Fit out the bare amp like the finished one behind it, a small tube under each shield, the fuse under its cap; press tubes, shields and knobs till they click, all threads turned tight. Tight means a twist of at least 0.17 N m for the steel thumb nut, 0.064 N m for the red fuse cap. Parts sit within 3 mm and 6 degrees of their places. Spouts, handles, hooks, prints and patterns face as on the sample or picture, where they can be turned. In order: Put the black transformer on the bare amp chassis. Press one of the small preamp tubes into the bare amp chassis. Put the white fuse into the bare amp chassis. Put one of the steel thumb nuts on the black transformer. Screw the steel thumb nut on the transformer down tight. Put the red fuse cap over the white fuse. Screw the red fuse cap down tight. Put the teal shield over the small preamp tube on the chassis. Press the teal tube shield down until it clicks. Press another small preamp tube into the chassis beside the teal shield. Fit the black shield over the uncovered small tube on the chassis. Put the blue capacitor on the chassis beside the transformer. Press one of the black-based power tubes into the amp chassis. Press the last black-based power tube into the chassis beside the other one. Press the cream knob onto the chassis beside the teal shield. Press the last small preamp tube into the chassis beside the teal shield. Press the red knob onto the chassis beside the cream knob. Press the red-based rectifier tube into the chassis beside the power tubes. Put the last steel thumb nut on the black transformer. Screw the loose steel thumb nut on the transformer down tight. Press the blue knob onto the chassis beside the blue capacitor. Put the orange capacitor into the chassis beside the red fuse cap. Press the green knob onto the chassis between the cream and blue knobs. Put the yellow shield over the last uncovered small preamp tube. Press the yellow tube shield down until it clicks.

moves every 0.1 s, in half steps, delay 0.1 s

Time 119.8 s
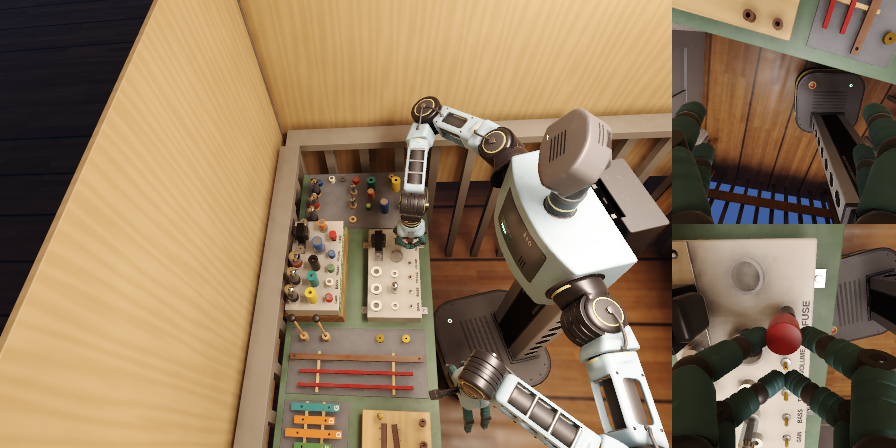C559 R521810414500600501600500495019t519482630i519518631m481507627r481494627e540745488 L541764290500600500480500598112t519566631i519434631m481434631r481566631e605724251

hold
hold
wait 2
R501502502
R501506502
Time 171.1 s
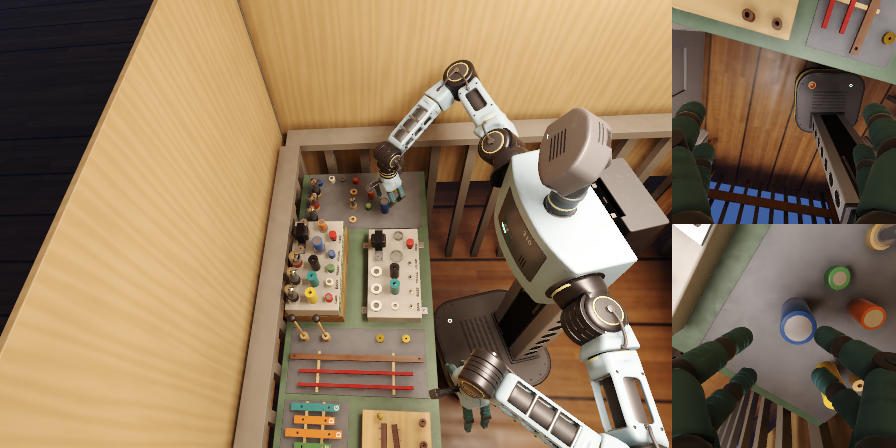C559 R507815465500600500443501582044t518470631i519530631m481530631r481470631e564726502 L541764290500600500480500598112t519566631i519434631m481434631r481566631e605724251

hold
hold
hold
hold
hold
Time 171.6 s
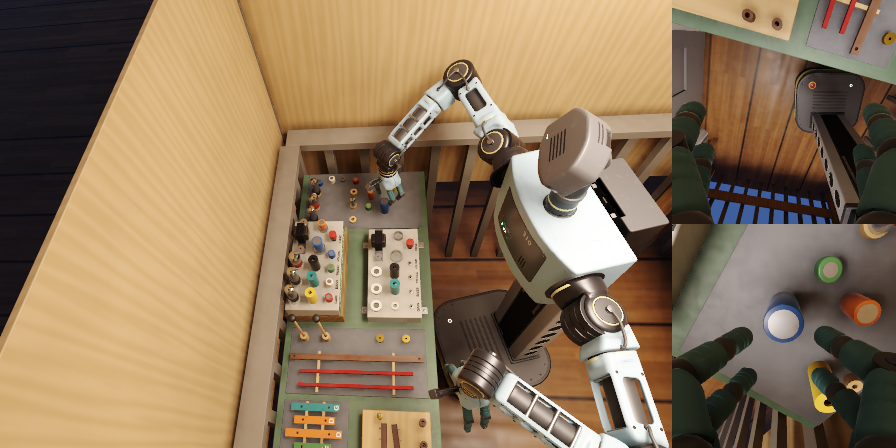C559 R507816467500600500443500582044t518469631i519530631m481530631r481470631e565726502 L541764290500600500480500598112t519566631i519434631m481434631r481566631e605724251

hold
R501500498
hold
R501498498
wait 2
R502514499
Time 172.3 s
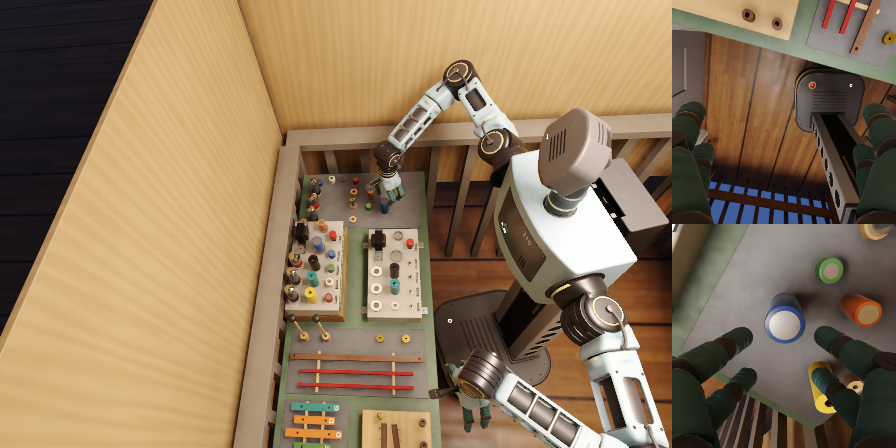C559 R507816467500600500443500582044t518469631i519530631m481530631r481470631e564726502 L541764290500600500480500598112t519566631i519434631m481434631r481566631e605724251

R502528499
R502540499
R500540500t500504500i500495500m500496500r500505500
R502530499
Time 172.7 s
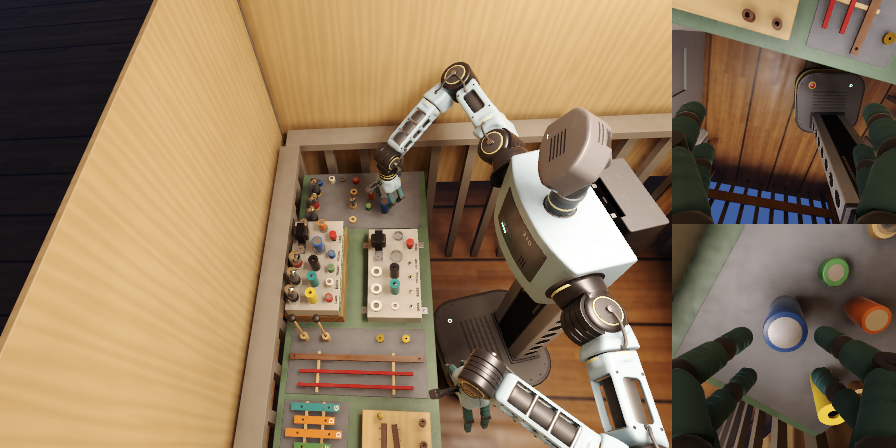C559 R506822467500600500443500582043t518470631i519529631m481530631r481470631e562728501 L541764290500600500480500598112t519566631i519434631m481434631r481566631e605724251

R502518499t500505500i500495500m500496500
Rt500504500i500495500m500496500r500505500
R502504499t500504500i500496500m500496500r500504500
R502500501t500504500m500496500r500504500
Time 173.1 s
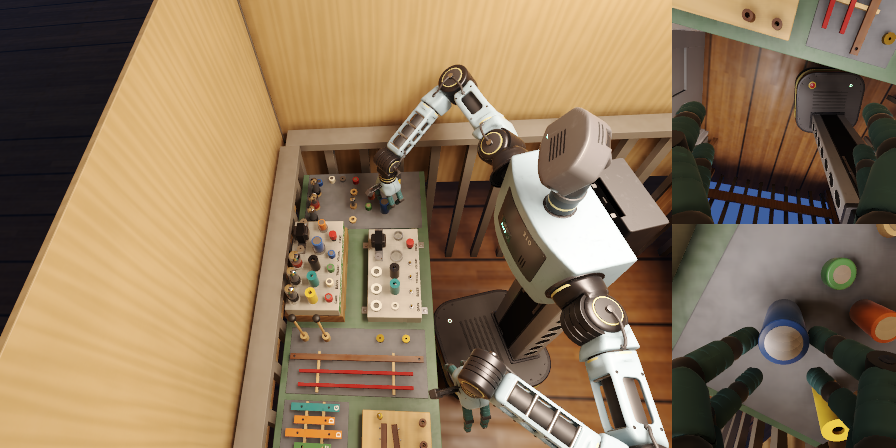C559 R506824466500600500443500582033t518475631i519524631m481525631r481476631e562729501 L541764290500600500480500598112t519566631i519434631m481434631r481566631e605724251

Rt500501500m500498500
R502496501t500505498i500491497m500493498r500507498
R502492499t500509497i500484495m500488496r500513496
R502476499t500510497i500483494m500487496r500513495
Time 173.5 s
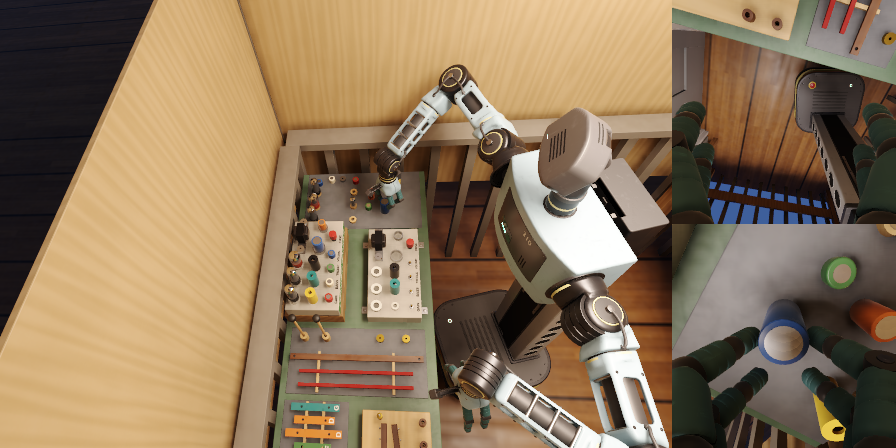C559 R506824467500600500443500582031t518477630i519523631m481521630r481480630e562729501 L541764290500600500480500598112t519566631i519434631m481434631r481566631e605724251

R501454498t500511497i500482494m500489496r500511496
R503424491m500493498r500506498
R504400480m500497500
R509398453i500483495m500500501r500500501
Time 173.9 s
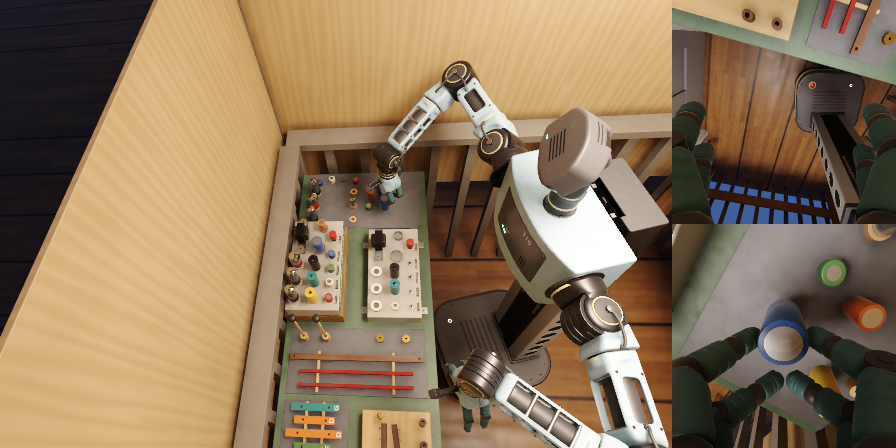C559 R506814465500600500443500582029t518477630i519523631m481508626r481493626e565725502 L541764290500600500480500598112t519566631i519434631m481434631r481566631e605724251

R513408425
R516434395500500500500
R520458373i500482494m500499499r500501499
R521474356
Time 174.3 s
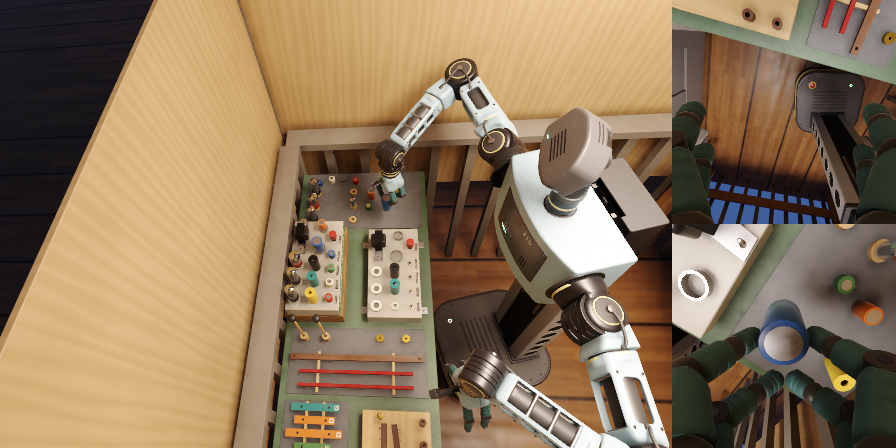C559 R508801450500600500443499582029t518477630i519523631m481509627r481492627e562727501 L541764290500600500480500598112t519566631i519434631m481434631r481566631e605723251

R523482349e407564462
R524484344e393564445
R523488351
R520510373
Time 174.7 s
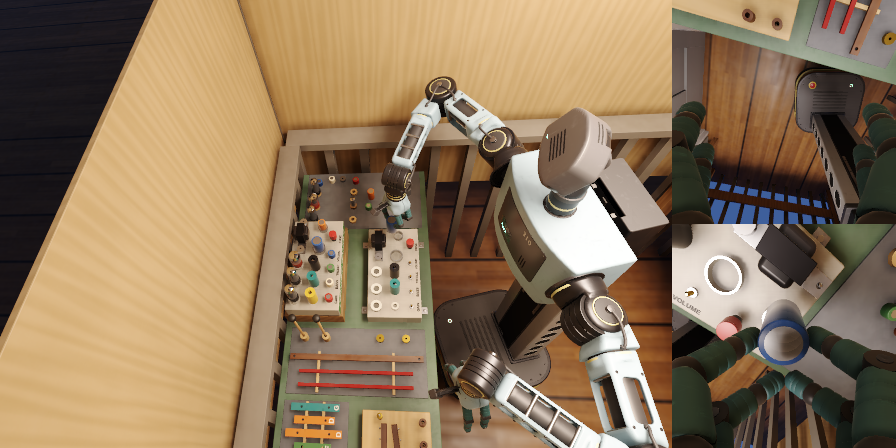C559 R512799426500600501443499582029t518477630i519523631m481508626r481493626e545738493 L541764290500600500480500598112t519566631i519434631m481434631r481566631e605723251

R516534401
R511550440
R508550472
R506536492
